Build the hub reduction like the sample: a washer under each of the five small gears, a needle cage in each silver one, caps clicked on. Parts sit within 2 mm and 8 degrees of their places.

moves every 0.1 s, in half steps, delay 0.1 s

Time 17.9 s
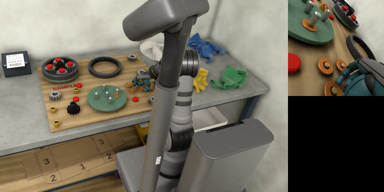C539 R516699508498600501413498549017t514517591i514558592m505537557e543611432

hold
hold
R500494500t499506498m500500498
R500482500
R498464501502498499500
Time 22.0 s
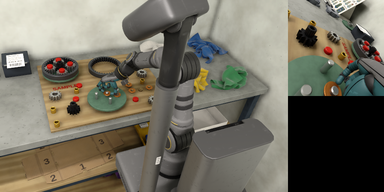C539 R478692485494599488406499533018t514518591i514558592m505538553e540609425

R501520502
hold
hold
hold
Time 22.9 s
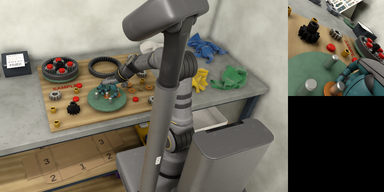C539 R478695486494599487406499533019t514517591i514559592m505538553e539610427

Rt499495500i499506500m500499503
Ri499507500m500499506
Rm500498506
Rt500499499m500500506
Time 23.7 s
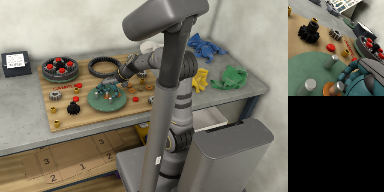C539 R478694486494599487406499533027t513512590i513566592m505536563e539610426

R516440520503500501500
R532432541504500499500t500499500i500501499m500500499
R553444568508500497500
R568466587509500496500
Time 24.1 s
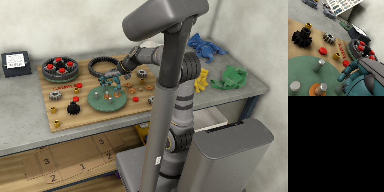C539 R481685490494599489406498533027t513512590i513567591m505536564e541609424

R578490597509500496500i500501500m500500499
R579506599511500498500
R570524590511500498500
R561538577512500497500
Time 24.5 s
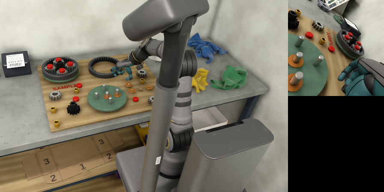C539 R495683508496600495406498533028t513511590i513568591m505536563e540611433

R541548554511500498500
R526548531508500497500
R512534514
hold
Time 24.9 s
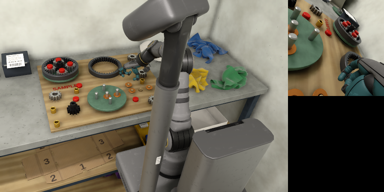C539 R501691515498600500406498533028t513511590i513568591m505536562e539613438

hold
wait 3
R497498499
hold
hold
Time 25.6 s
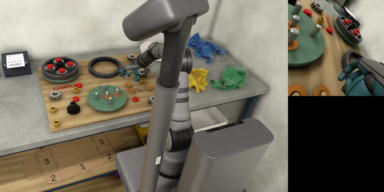C539 R501692515498600500406498533028t513511590i513568591m505536562e539614439

hold
hold
R501516502
R501534502
R503542501
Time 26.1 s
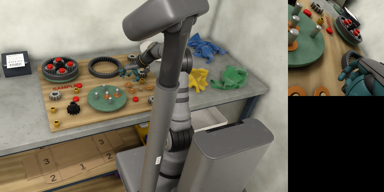C539 R501693515498600500406498533028t513511590i513568591m505536562e539614440

R502538499
R500524500
hold
hold
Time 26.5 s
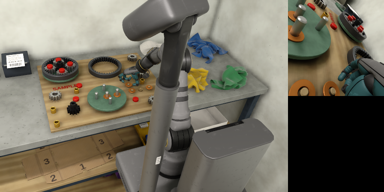C539 R501699515498600500406498533028t513511590i513568591m505536562e539615442

Rt500502500i500497500
Rt500505500i500495500
hold
Ri501495500
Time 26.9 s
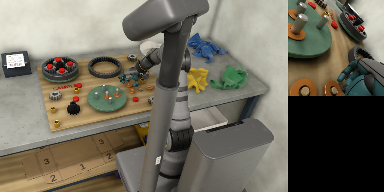C539 R501699515498600500406498533023t513515590i513564591m505536562e539615442

Rt501502500i501495500
Ri501495500
Rt500501500i500495500
Rt500503500i500498500
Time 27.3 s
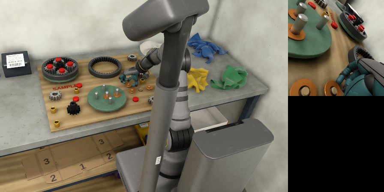C539 R501699515498600500406498533018t514516590i514559591m505536562e539615442

Rt499500500
Rt500502499i500497499m500500498
Rm500500497
Rt501504499i501495499
Rm500500497
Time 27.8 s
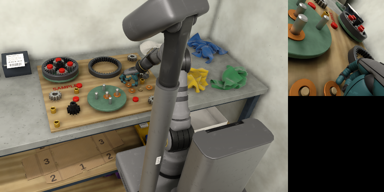C539 R501699515498600500406498533018t514517590i514558591m505537560e539615442

Rt500505499i501494498m500500497
hold
Rt500505498i501493497m500500497
R500500500
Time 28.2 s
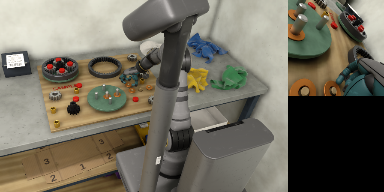C539 R501699515498600500406498533017t514518591i514559592m505537556e539615442

R500492500
R500482500t500506498i501492497m500500498
R500460500502494499500
R496440498503488501500
R479416487501482502500m500501499
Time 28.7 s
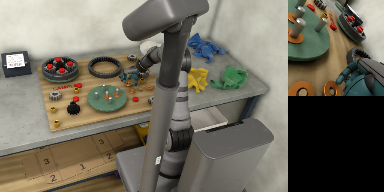C539 R501695515499600501405498531017t514518591i514559592m505537554e539614440

R458406473500478500500
R430418453500474500500
R408444439500472500500
R398472431498472501500
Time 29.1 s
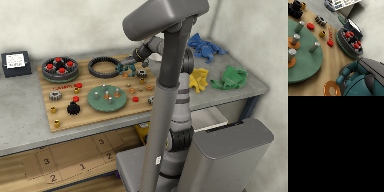C539 R493680510498600501402498518017t514518591i514559592m505538553e539612435

R399492433498472501500
R417506445500476500500
R440514461500482500500
R465510477500490500500
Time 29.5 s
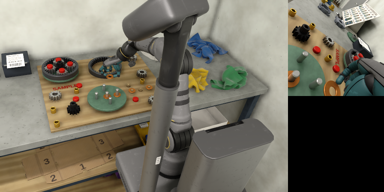C539 R476679499498600501400498502017t514518591i514559592m505538553e536612433

hold
R498500497498498501500
hold
R501500502
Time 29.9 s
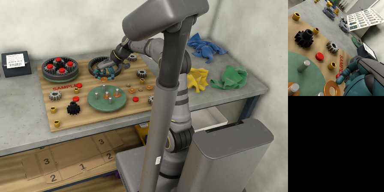C539 R473680497498600500400498499017t514518591i514559592m505538553e536612434

R501502502
R501512502
R503522501
R503530501
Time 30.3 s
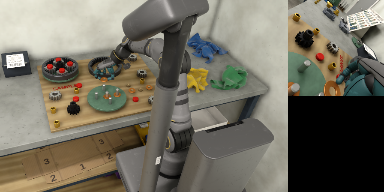C539 R473681497498600500400498499017t514518591i514559592m505538553e536612434

R503532501
R501526502
R501516502
R501510502
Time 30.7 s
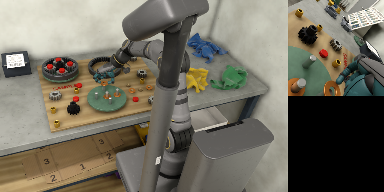C539 R473686497498600500400498499017t514518591i514559592m505538553e535613436

R501508502
hold
hold
hold
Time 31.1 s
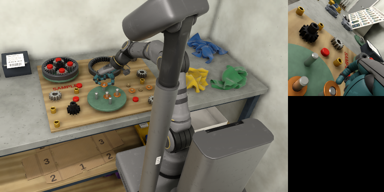C539 R473688497498600500400498499017t514518591i514559592m505538553e535613436

hold
R501514502493500500500
R501528502486500500500
R501538502483500500500
R501538502487500499500
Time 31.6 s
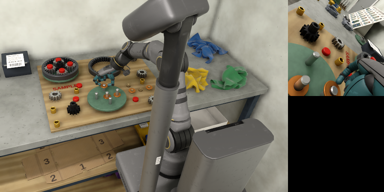C539 R473690497498600496400498499017t514518591i514559592m505538553e534614438

R501526502
hold
hold
Rt499503498i501494498m500500499
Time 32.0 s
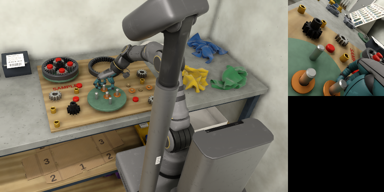C539 R473695497498600491400498499017t514518591i514559592m505538553e533616441

hold
Rt499502499i501495499m501500500
Rt500501500i500498500m500500501
Rt500499500i500501500
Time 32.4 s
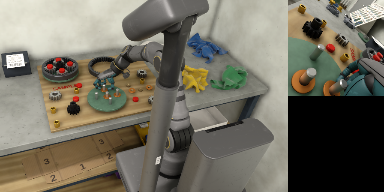C539 R473695497498600491400498499017t514518591i514559592m505538553e533616441

Rt500498500
Rt500497500i500503500
Rt500497500i500503500
Rt500495500i499507500m500500501
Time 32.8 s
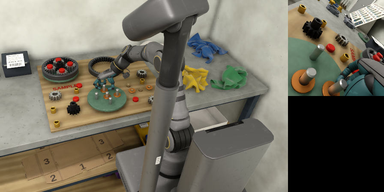C539 R473695497498600491400498499020t514516591i514560592m505538553e533616441

Rm500498504
Ri499504499m500499504
Rm500499508
R500496500m500500508
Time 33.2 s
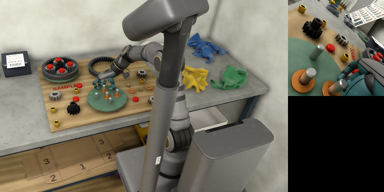C539 R473695497498600491400498499027t514512591i513566592m505536557e533616441

R500482500m500501508
R503462501m500501506
R519442507m500501503
R539432512501502502500i500501500m500500498
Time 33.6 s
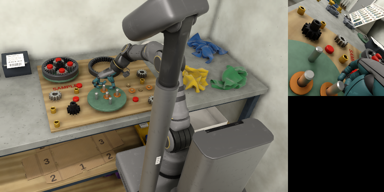C539 R473691497498600491400498499027t514512591i513566591m505537566e533615440

R571446522503506501500m500500496
R597464529504508499500
R613484535504510499500
R619494538504510499500
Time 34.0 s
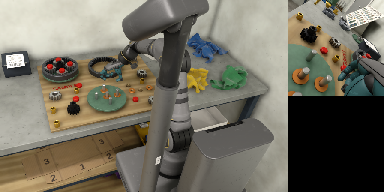C539 R486682500498600493400498502028t514512591i513567591m505537563e538612436

R619498538504510499500
R619500538504510499500
R616506535504510499500
R612512533506510498500
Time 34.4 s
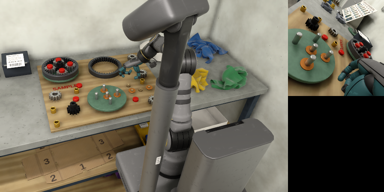C539 R507682507497600496400498509028t514511591i513567591m505537563e543612436

R601526531506510498500e508506519
R586538527504508499500
R558548519503508498500
R534546511503506498500
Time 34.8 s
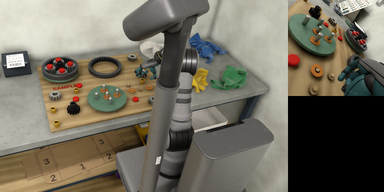C539 R522686511497600499401497514028t514511591i513567591m505537563e544613438

R515530504
hold
hold
hold
